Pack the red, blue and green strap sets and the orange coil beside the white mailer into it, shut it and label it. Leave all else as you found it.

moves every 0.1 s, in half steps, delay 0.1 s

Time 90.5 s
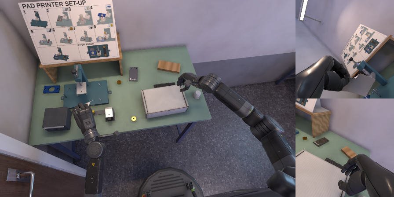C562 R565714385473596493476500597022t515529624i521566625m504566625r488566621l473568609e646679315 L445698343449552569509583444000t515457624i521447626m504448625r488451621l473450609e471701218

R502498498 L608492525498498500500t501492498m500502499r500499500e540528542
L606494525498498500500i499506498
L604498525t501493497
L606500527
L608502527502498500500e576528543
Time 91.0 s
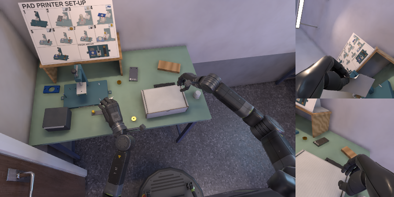C562 R565714385473596493476500597022t515529624i521566625m504566625r488566621l473568609e646679315 L473697350448554566511581442000t515457624i521447626m504448625r488451621l473450609e484710229

L606504525e576522541
L604506525504500502500e572516539
L604508525504500502500e546506544
L606508527504500500500e520494558
L602510527504500500500e507488566
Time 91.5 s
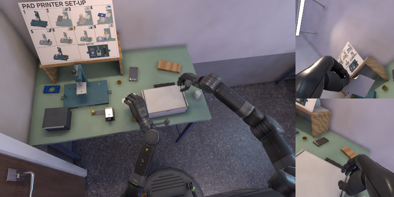C562 R566714385473596493476500597022t515529624i521566625m504566625r488566621l473568609e646679315 L502699357446552567510583444000t515458624i521448626m504448625r488451621l473450609e502715240

L604514527506500500500t502490497i499507497e513484570
L602516525506498500500t502489496e539488560
L600514525508498500500t502488496m501502499e564492549
L604514525508500500500i500508497
L602516527508500502500t502491497i500507497e568484549
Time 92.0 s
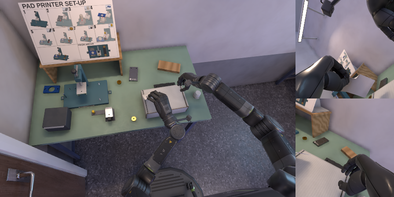C562 R565714385473596493476500597022t515529624i521566625m504566625r488566621l473568609e646679315 L529703365445547569511586450000t515458624i520448626m504448625r488450621l473450609e510712256

L584514523506500502500t502489496i500508497e542476554
L558510516504500500500e520474552
L530504506e508482530
L508500500
Lt501491497
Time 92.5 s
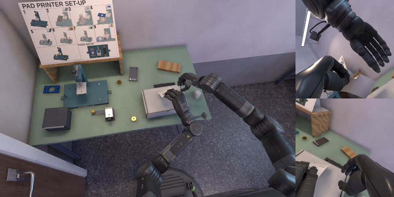C562 R566714385473596493476500597022t515529624i521566625m504566625r488566621l473568609e646679315 L549706370444543571510588454000t515457624i522448626m504448625r488450621l473450609e521707268

Lt501493498i499506498
hold
hold
L496498498m500502499
L494498496
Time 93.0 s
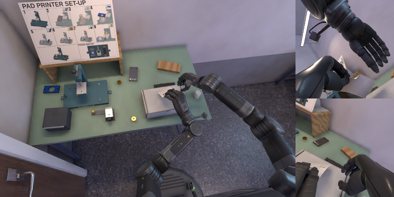C562 R566714385473596493476500597022t515529624i521566625m504566625r488566621l473568609e646679315 L549706370444544571510588454000t515458624i522448626m504448625r488450621l473450609e521706268

hold
hold
L498498498502500500500
hold
R488498496502500498500 L500508498
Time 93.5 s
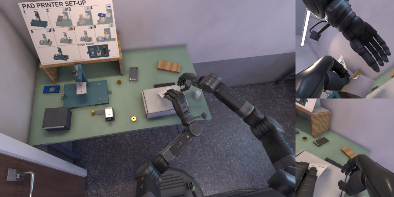C562 R566714385473596493476500597022t515529624i521566625m504566625r488566621l473568609e646679315 L548706370444543571510588454000t515458624i522448626m504448625r488450621l473450609e521707268

R464498492506502492500 L500528498e494494508
R442498490508504488500 L500544496500502500500e488492514
R430500487510504488500 L498548490e488492512
R430504485508504488500 L500550484t502493497e494496508
R438510483506504488500 L502548480e496496506
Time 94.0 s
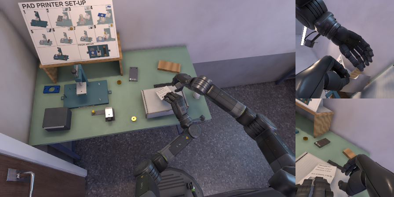C562 R556715384479598499478497598022t515529624i521566625m504566625r488566621l473568609e637679316 L549715369445543572510588454000t515458624i522448626m504448625r488450621l473450609e519705270

R446518484504502492500 L502546480496500498500e496498506
R454526484504500494500 L504540482492500498500e496496506
R466534486 L504534484490500498500e498496504
R482538490500500498500 Le500498502
R496536496
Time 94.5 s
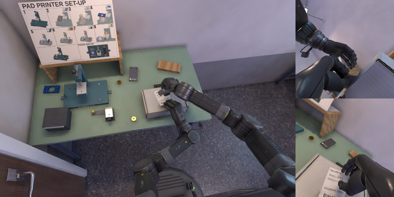C562 R542721380486599503479495598022t515529624i521566625m504566625r488566621l473568609e624680316 L550726365445546570510586451000t515458624i522447626m504448625r488450621l473450609e518705271

R500528498
R500520498
R500516498
R500514496
R500514496 L498498498t501490497i499507497
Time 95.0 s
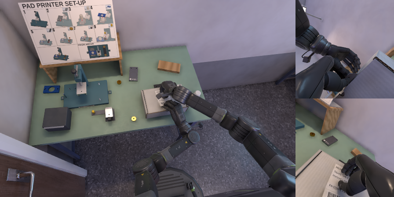C562 R542727380487599503479494598022t515528624i521566625m504565624r488566621l473568609e622682314 L550727365446547569511586450000t516459624i522448626m504448625r488450621l473450609e518704271

Lt501488496i499508497
Rt500501500i500499500 Lt501487496
Rt500506499i500496499m500500501
hold
Rm500499500 Lt501487495i498509496m500503498l500501500
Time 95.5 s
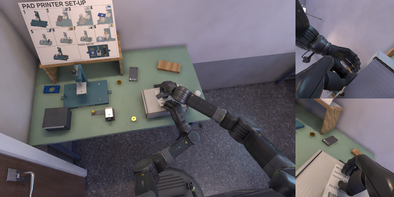C562 R542727380487599503479494598021t515529624i521564625m504565624r488566621l473568609e622682314 L550727364446547569510586450000t516459624i522447626m504447625r488450621l473450609e518704271

hold
Rt500500501i500501500
Rt500499500m500500501
L498496500
Rt500497500i500501500m500501501 L498494502t500491497i500506498m500502499
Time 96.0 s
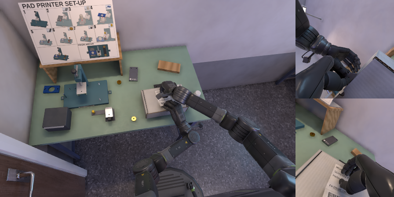C562 R542728380487599503479494598015t515533623i521563624m504564624r488566621l473568609e622683314 L550727364446547569510586450000t516458624i520448625m504447624r488449621l473451609e518705271

Rt500497501i500501501 L496492502t500497499i500502499m500501500
Rt500499501 L496492502t500501500i500499500m500499500r500499500l500499500
Rt500501500i500499500m500500501 L498494502t500501500i500498500m500498500l500498500
Lt500502500i500497500m500498500r500498500l500497500
Rt500499500m500500501 L500496498t500502500i500497500m500497500r500497500l500497500
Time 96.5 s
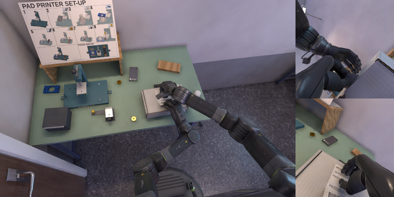C562 R542728380487599503479494598015t515534623i521563625m504564624r488566621l473568609e622683314 L550726365445547569511586450000t516460625i520446625m504446625r488448621l473450609e518704272

Rt500498501i500501500 L504496494t499507500i500493500m500494500r500492500l500494500
Rt500497501m500501501 L508496488t499507499r500492500l499491500
L510496482t498506499l500494500
R502512496 L514494478l500493500
L518494474i501500500
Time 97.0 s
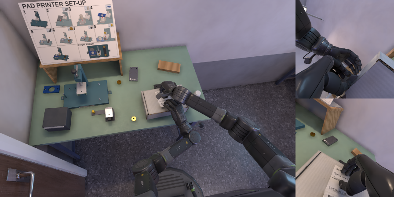C562 R542727380487599503479495598019t514530624i521564625m504563624r488566621l473568609e622682314 L550726363445547569511586450013t517468624i520439625m504440625r488439621l473441609e518705271

Rt502503500m500501501 L520494472t497501500
Rt502506499i500499500 L520494474
Rt502506499 L514494482
Rt501504500 Lt498498499
Lt498497499
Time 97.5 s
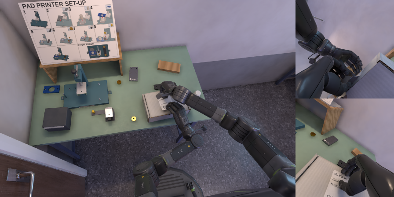C562 R542727380487599502479495598018t514530624i521563625m504562624r488566621l473568609e622682314 L553725359445547569511586450016t515471625i521439625m504440625r488439621l473437609e518706269

Rt501502500 Lt498496499
Rt501501500i500501500
Lt499496499
Rt501500500
Lt501499500
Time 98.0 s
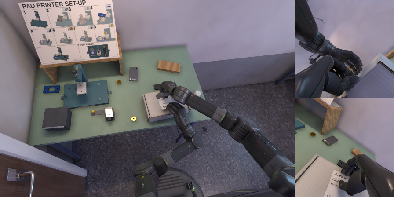C562 R542727380487599502479495598019t514530624i521564625m504563624r488566621l473568609e622682314 L554724359446547569511586450012t514467624i521439625m504440625r488439621l473437609e518706269

Ri500501500
Lt501501501
hold
Rt501501500i500499500
Rt501502500
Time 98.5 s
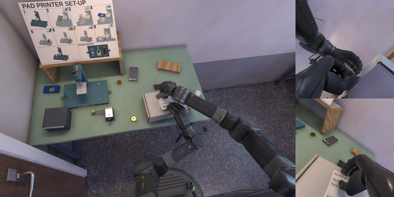C562 R542727380487599503479495598019t514530624i521565625m504563624r488566621l473568609e622682314 L554724358446547569511586450013t515467625i521439625m504440625r488439621l473437609e518706269

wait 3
Rt501501500
hold
Rt501500500i500501500
hold
hold
Rt501502500i500499500
Rt501503500m500501501
Ri500498500
Ri500499500
Rt501502500
Rt501501500i500501500m500502501
Rt501500500
hold
Ri500501500
hold
R502516500t501501500
R502518500t501502500i500499500
R502520500t501503500m500501501
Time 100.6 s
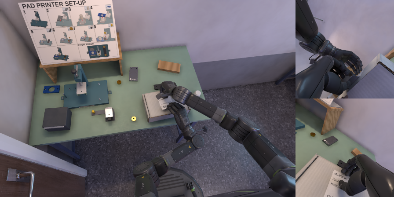C562 R542727380487599503479495598019t514530623i521564625m504563624r488566621l473568609e622682314 L554724358446547569511586450013t515467625i521439625m504440625r488439621l473437609e518706269

R502522500
R502522502 L500500500
Rt501502500 L500500496
R502522504t501501500m500502501 L502500492
Rt501500500i500501500 L504500490
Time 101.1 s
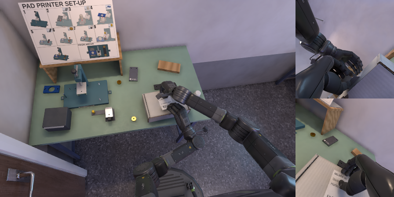C562 R542727380487599503479495598018t514530624i521563625m504563624r488566621l473568609e621682314 L554724357446547569511586450013t515467625i521439625m504440625r488439621l473437609e518706269

L504498490
L504498492
R502522502t501503500i500499500m500502501 L500500496
Rt501506500i500498500m500501501 L500500500
hold
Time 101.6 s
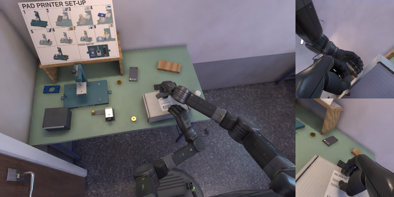C562 R541727380487599502479495598019t514529623i521564625m504562624r488566621l473568609e621682314 L555724355446547569511586450013t515467625i521439625m504440625r488439621l473437609e518707267

hold
Rt501503500m500502501
Rt501502500i500501500
Rt501501500i500502500
L498502508
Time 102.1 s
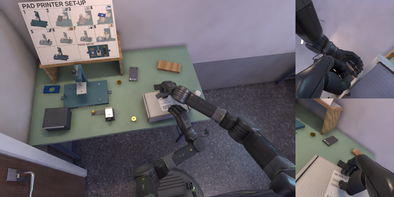C562 R541727380487599502479495598018t514530624i521563625m504563624r488566621l473568609e621682314 L556724355446547569511586450013t515467625i521439625m504440625r488439621l473437609e519707267

Rt501500500
hold
hold
R504516500500496500500 L498488482t500502500i500498500m500497501r500497500l500498500
R504510500500494500500t501501500 L494474462t500508500i500492500m500492501r500492500l500492500
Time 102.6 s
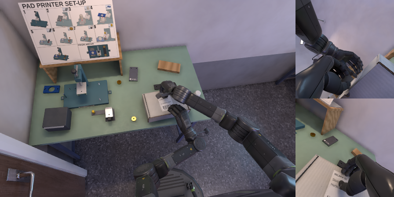C562 R541727380487599502479495598019t514529624i521564625m504562624r488566621l473568609e621682314 L555724355445547569511586450013t515467625i521439625m504440625r488439621l473437609e519707267

R502502500t501502500 L470462452498502496500t500513500i500487500m500487500r500487500l500489500e440508477
R502496498502498498500 L442454454496506492500t500516500i500484500m500484500r500486501l500488500e410504475
R504486492 L422458465494514486500t500516500i500484500m500484500r500487501l500484500e390496469
R504478482t500498501i500501501m499502501 L418464475492520480500r500489500e384486463
R510480466502500502500 L418468479490522476500e382474461
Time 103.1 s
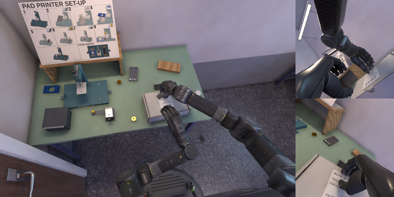C562 R542726380488599502476495597018t515531624i521564625m504564625r488566621l473568609e623682315 L545715345453553571513584447049t514485625i521421625m504421625r488422622l473420609e501708261

R514488452504500502500i500501500m500501500 L420470481490522474500e382462459
R516496444504500502500t500499500 L418470483490524474500
R516504444504500502500e534520484 L418468483490524476500
R512514460 L422470483490522476500
R508518476504500500500 L422470485490522476500
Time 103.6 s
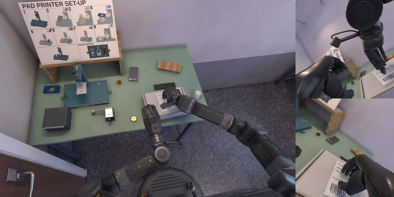C562 R545725367486599506476491597022t515528625i521565625m504565625r488566621l473568609e632686312 L522707340485568572519573434059t515490625i521416625m504416625r488415622l473414609e469697250

R504520488 L432476487492520478500
R502520496 L446480488494516482500
R502514500 L470488492496510490500e462450478
hold
hold
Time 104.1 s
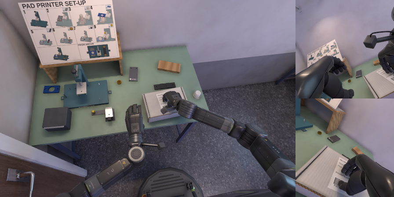C562 R546727365486599508476489597021t514529624i521566625m504565625r488566621l473568609e633689310 L509702337506573568519566427059t515490625i521416625m504416625r488415622l473414609e450678238

R504508502t501495500i500503500m500503500r500503500l500503500
R506488500t502488500i500509500m500509500r500509500l500509500
R514464498500500502500t501480500i500513500m500514500r500511500l500512500
R538436500502496508500t500481500i500515500m500515500r500512500l500515500
R564426501502492514500t499490500r500511500e582476505
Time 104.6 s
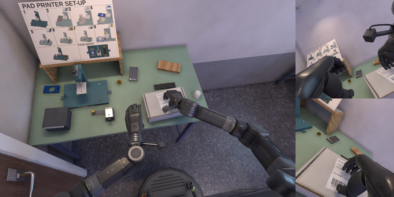C562 R548723365484599507476489596047t516514624i521576625m504577625r488576621l473578610e635688310 L509703338506573568520566427059t515490625i521416625m504416625r488415622l473414609e449678238

R586430495502490518500t499498500
R598442491502492518500
R606458487500494520500
R610468483500496520500
R612472483502496520500e623462439
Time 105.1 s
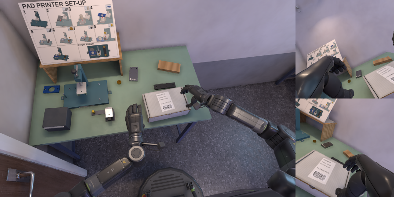C562 R572708363468594507472483594060t515509624i521584625m504584625r488585621l473587609e662683306 L509703338506573568519566427059t515490625i521416625m504416625r488415622l473414609e449678238

R608474483502496520500
R592478485502496516500
R570484489500498512500
R538492494
R512496498500500502500
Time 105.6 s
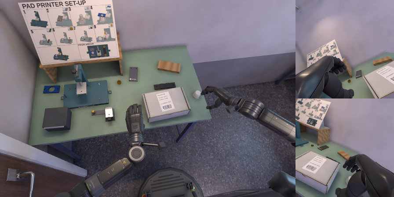C562 R595702359455589508473478594060t515509624i521584625m504584625r488585621l473587609e688672290 L510702337506573568519566427059t515490625i521416625m504416625r488415622l473414609e449678238

hold
hold
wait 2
L500496498
L502496496
hold
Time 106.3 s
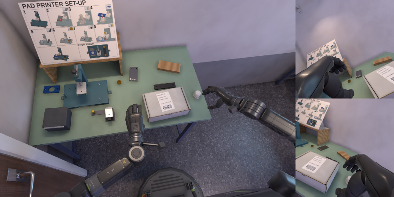C562 R595702359454589508472478593060t515509624i521584625m504584625r488585621l473587609e690671289 L510702337506573568519566427059t515490625i521416625m504416625r488415622l473414609e449678238

hold
hold
hold
hold
hold
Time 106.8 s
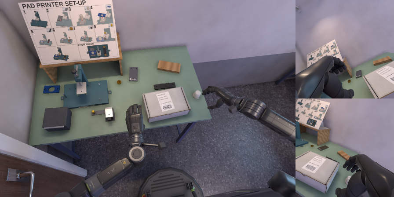C562 R595702359455589508472478593060t515509624i521584625m504584625r488585621l473587609e690671289 L510702337506573568519566427059t515490625i521416625m504416625r488415622l473414609e449678238

hold
hold
hold
hold
hold
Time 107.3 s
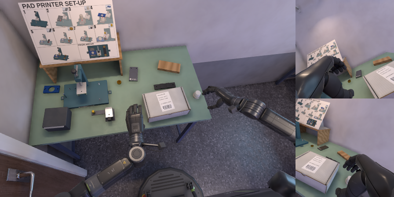C562 R595702359454589508472478593060t515509624i521584625m504584625r488585621l473587609e690671289 L510702337506573568519566427059t515490625i521416625m504416625r488415622l473414609e449678238

done
